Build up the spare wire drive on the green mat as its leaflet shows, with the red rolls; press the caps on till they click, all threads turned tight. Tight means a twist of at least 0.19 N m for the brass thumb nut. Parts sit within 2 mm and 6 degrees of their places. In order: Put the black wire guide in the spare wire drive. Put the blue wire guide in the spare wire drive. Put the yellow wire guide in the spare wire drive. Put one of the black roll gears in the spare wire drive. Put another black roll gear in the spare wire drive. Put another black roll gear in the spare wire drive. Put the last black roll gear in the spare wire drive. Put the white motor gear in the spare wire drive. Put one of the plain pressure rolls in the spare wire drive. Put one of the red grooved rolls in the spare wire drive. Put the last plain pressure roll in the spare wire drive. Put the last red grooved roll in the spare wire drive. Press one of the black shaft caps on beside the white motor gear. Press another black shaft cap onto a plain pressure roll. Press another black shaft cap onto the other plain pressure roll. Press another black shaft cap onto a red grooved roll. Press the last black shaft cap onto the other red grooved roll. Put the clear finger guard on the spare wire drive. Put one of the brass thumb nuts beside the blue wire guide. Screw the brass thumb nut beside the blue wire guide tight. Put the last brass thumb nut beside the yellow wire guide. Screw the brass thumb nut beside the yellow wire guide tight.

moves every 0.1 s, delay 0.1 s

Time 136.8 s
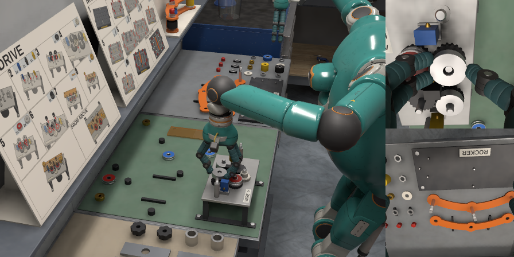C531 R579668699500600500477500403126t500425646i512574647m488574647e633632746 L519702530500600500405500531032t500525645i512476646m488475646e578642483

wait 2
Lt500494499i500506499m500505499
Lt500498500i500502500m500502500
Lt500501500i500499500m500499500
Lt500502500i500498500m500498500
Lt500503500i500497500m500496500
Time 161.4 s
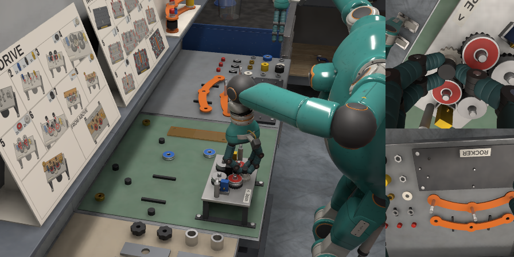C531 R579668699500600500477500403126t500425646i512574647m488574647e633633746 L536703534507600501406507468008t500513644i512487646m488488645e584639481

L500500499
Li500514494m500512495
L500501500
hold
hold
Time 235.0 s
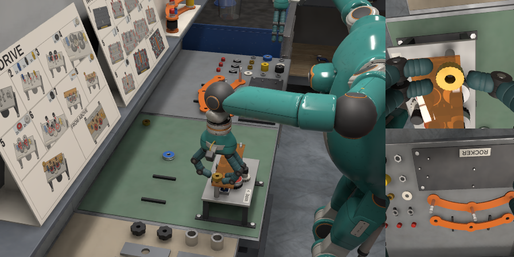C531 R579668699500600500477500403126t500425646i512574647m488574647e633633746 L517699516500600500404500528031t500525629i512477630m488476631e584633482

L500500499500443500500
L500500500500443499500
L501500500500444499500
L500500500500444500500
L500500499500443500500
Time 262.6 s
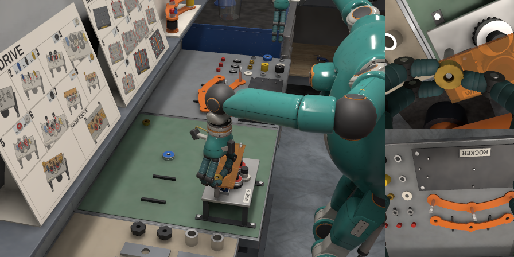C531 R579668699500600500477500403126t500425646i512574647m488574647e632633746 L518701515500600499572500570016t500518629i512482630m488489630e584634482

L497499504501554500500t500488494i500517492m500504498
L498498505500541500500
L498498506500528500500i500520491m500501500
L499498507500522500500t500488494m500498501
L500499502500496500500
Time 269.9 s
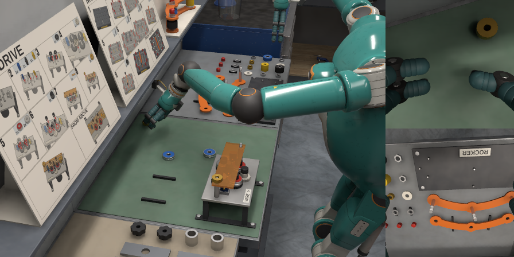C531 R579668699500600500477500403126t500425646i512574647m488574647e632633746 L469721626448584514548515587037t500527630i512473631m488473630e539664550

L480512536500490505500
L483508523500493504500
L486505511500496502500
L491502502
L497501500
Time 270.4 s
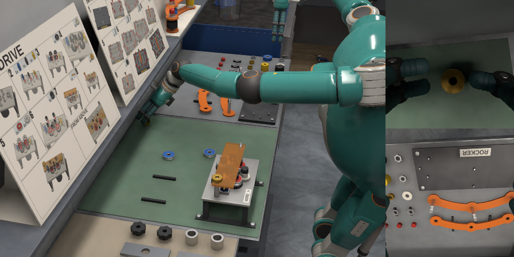C531 R579668699500600500477500403126t500425646i512574647m488574647e632633746 L459725640441580507534517593037t500527630i512473631m488473630e544666581

L499500499500500501500
L500500500
hold
hold
L500502500
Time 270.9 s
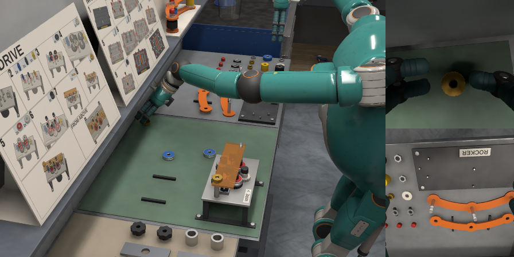C531 R579668699500600500477500403126t500425646i512574647m488574647e633633746 L459725640440580507534517593037t500527630i512473631m488473630e545667582

L500505500
L501509501
L501511501
L500510500
L500507500
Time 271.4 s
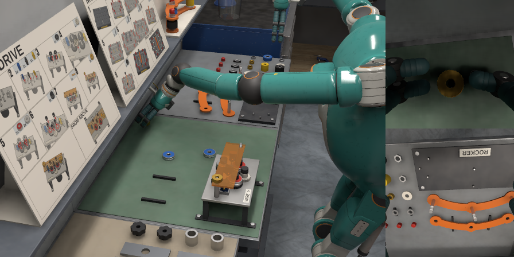C531 R579668699500600500477500403126t500425646i512574647m488574647e633633746 L459729640440580507534517593037t500527630i512473631m488473630e545668583

L500504500
hold
Lt500501500
hold
Lt500498500i500503500m500503500
Lt500489500i500512500m500511500
L500501499i500512500m500512500
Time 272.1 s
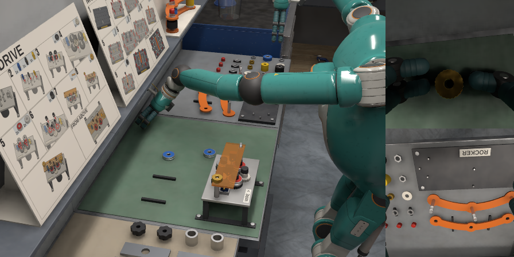C531 R579668699500600500477500403126t500425646i512574647m488574647e632633746 L459730641440580508534517593036t500527629i512474631m488474630e546669584

Lt500500499i500500499m500500499
Lt500501499i500499499m500501499
Lt500498497i500500498m500502498
Lt500497499i500502499
L501494500500499500500m500503500
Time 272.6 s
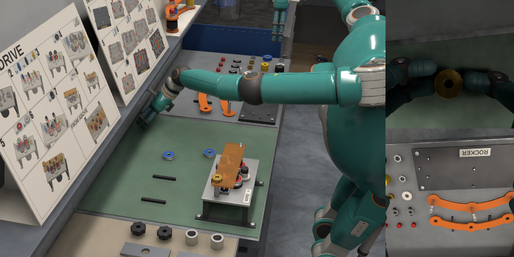C531 R579668699500600500477500403126t500425646i512574647m488574647e632633746 L459730640440580507534517593024t500521628i512480630m488480630e546669584

L503488500500498500500
L512482498500493500500t500499500
L526481495500485500500
L539480492500477500500t500498500i500501500m500503499
L547480491499470500500t500497499i500502500
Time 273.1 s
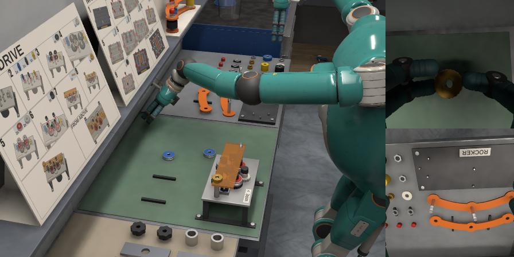C531 R579668699500600500477500403126t500425646i512574647m488574647e633633746 L465724639440580500523517596022t500520628i512482629m488480630e543666578

L548480489499466500500m500504499e503496509
L544480488499465500500t500496499i500502500
L539480485499464500500m500505498e504487517
L534479483499464499500t500496498i500502499m500506497e502477516
L529477481499464499500e502473513
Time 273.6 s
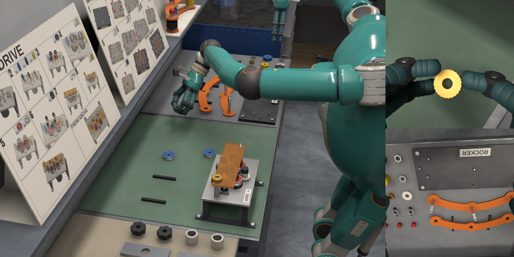C531 R579668699500600500477500403126t500425646i512574647m488574647e633633746 L489713631450580466463516592019t500518629i512484629m488480631e543662581

L525476479499464499500t500495498i500503499m500508497e502473510
L522475477499464499500i500502500e502474507
L519476476500464500500e502473503
L516475476500464500500t500495498i500501500e502469501
L514476476500464499500e502467498
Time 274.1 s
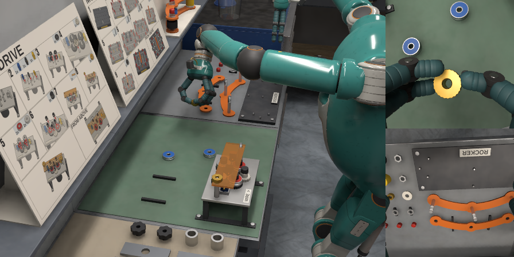C531 R579668699500600500477500403126t500425646i512574647m488574647e633633746 L503701619482580442414516549017t500518629i512487628m488481631e544647584

L514477475500464499500e500468493
L514477474500464499500e499470486
L514478472500464499500e498473479
L514480470500464500500e497477470
L515481469500465500500e496480460
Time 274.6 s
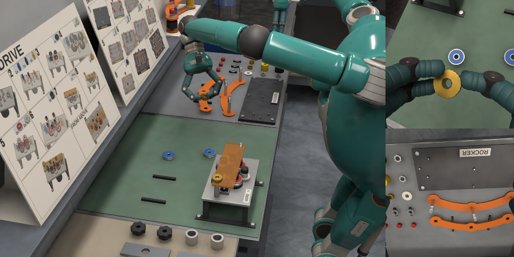C531 R579668699500600500477500403126t500425646i512574647m488574647e632633746 L512689604523579444403516484017t500518629i512487628m488480631e544631578

L516484467500465499500e496483452
L517488465500464499500t500495498i500501500m500509496
L518488464500464500500
L519490462500465500500
L521495459500465500500
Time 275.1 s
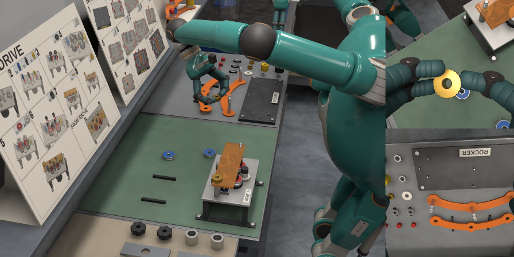C531 R579668699500600500477500403126t500425646i512574647m488574647e633633746 L522681586552580470434516427016t500518629i512488628m488481631e543621550

L522499457500465500500
L523502456500466500500
L522507459500469499500
L519513465500473499500
L513522477500478500500t500496499i500499501
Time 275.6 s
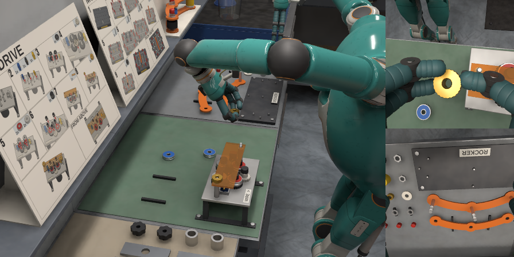C531 R579668699500600500477500403126t500425646i512574647m488574647e633633746 L534681564559580508492516402016t500518629i512488628m488481631e556617513

L507529487500482500500t500498500i500498501m500507497
L502526494500488500500i500497501e507506489
L500519498500492500500i500498501
L500509500
L500504500500499500500m500506498
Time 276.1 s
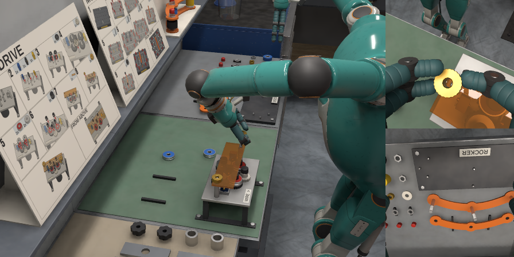C531 R579668699500600500477500403126t500425646i512574647m488574647e633632746 L538693557554580525521516404018t500519630i512486629m488481631e564621501

hold
hold
hold
L500501499
L499503497
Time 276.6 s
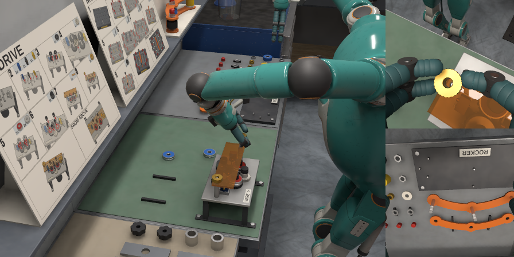C531 R579668699500600500477500403126t500425646i512574647m488574647e633633746 L538694557554580526522516404018t500519630i512486630m488481631e564621501

L499504497
L499504499
L499504500
L500504500
L500503500
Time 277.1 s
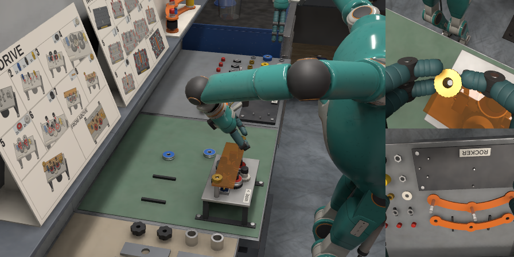C531 R579668699500600500477500403126t500425646i512574647m488574647e633633746 L538696556554580526522516404018t500519630i512486630m488481631e563622501

L500503500
L500504500
L500504500
L500503500
hold
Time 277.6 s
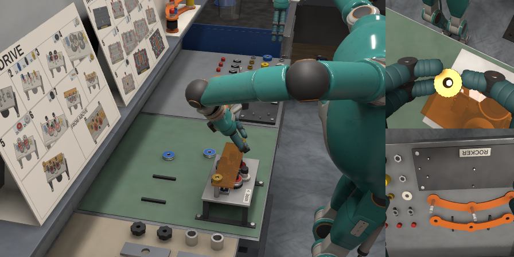C531 R579668699500600500477500403126t500425646i512574647m488574647e633633746 L538698556554580526522516404018t500519630i512486630m488481631e563623501

hold
L500500500t500496498i500501500
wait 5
Lt500498499m500503499
Lt500500499m500501500
Lt500502500i500498500m500499500
Lt500503500i500497500m500497500
Lt500504500i500495500m500496500
Lt500507500i500490500m500493499
Lt500505500i500491501m500496500
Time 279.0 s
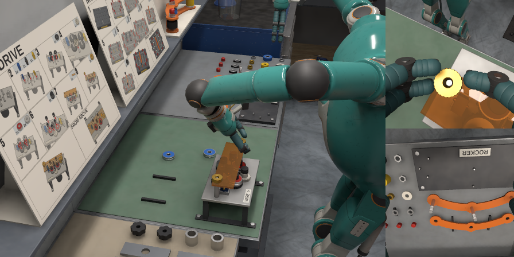C531 R579668699500600500477500403126t500425646i512574647m488574647e633633746 L538698556554580526522516404025t500523630i512483630m488477631e563623501

Lm500498500
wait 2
Li500499500
hold
L499499500498500504500
L499499500495500511500
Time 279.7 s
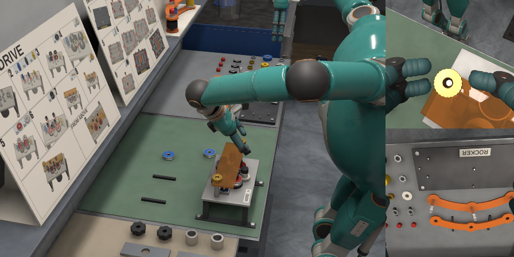C531 R579668699500600500477500403126t500425646i512574647m488574647e633633746 L538698556554580526522516404035t500527630i512475631m488474631e563623501

L500499500489500521500
L499501499483500532500
L498501500483500534500
L498501501488500527500
L498502500493500516500
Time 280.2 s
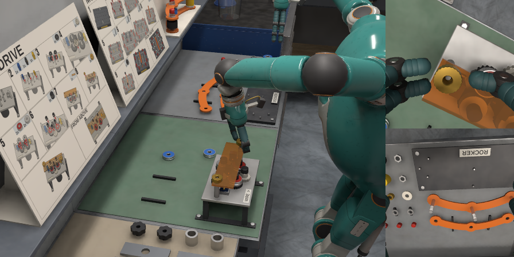C531 R579668699500600500477500403126t500425646i512574647m488574647e633633746 L536699556515599506517503402035t500527630i512475631m488474631e571616496

L498501499497499507500
hold
hold
hold
L501500501t500491500i500508500m500509500
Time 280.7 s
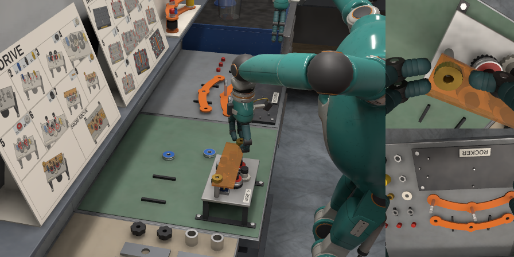C531 R579668699500600500477500403126t500425646i512574647m488574647e633633746 L535699556500600500518500402035t500527630i512475631m488474631e573616496

L501500501500501499500t500498499i500501499m500501499
L501500501t500497498i500502499m500503499
L501500500500502500500t500498500i500505500m500505500
Li500504501m500505501
L500500500500503500500t500497501i500504501m500505501
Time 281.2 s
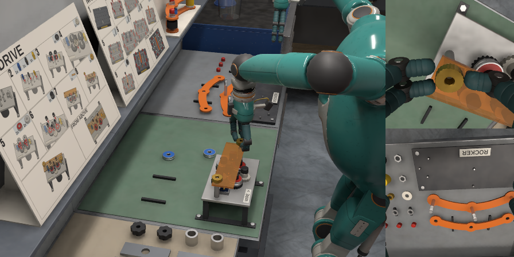C531 R579668699500600500477500403126t500425646i512574647m488574647e633633746 L536699556500600500515500401025t500522629i512480630m488480631e573616496

L499501500500507500500t500499500i500504500m500504500
L499501500500512500500t500499499i500501499m500502499
L500500500500520500500t500497498i500502499m500503498
L500500500500529500500t500495497i500502498e500500501
L500500500500541500500m500503498
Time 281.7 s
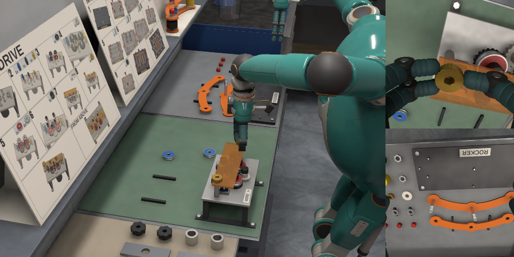C531 R579668699500600500477500403126t500425646i512574647m488574647e633633746 L536699556500600500490500400020t500520629i512483630m488483631e573616496

L500500500500550500500t500494498i500504499m500505498
L500500500500555500500i500504499e500501500
L500500500500556500500t500494497
L500500501500555500500t500494497i500505499m500506498
L500500501500554499500
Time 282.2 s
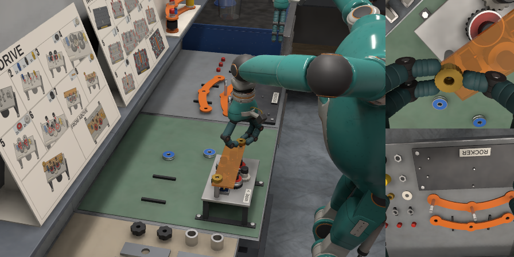C531 R579668699500600500477500403126t500425646i512574647m488574647e633632746 L535699556500600500412500452019t500519629i512484630m488484630e573617495

L501500500500555500500e499500500
L501500500500556500500
L501500501500555500500
L501500501500555500500
L501500500500556500500e499500500
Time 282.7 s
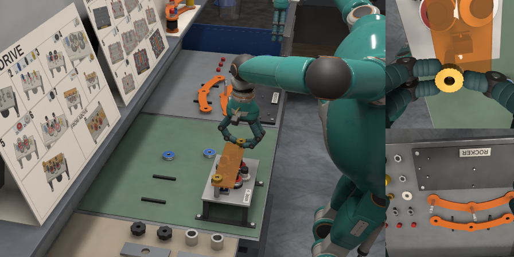C531 R579668699500600500477500403126t500425646i512574647m488574647e633632746 L535699556500600500414500551018t500520629i512484630m488484631e572618495

L501500500500555500500
L501500500500555500500
L501500500500556500500
L501500500500556500500e500500500
L501500500500555499500
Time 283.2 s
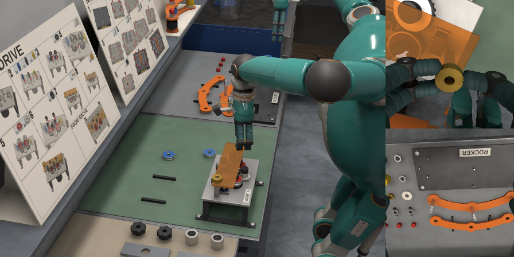C531 R579668699500600500477500403126t500425646i512574647m488574647e633633746 L536699556500600499502501600018t500520629i512484630m488484631e572619494

L501500500500555499500
L501500499500555500500
L501500499501555500500e502501497
L501500499500555500500
L501500499500555500500
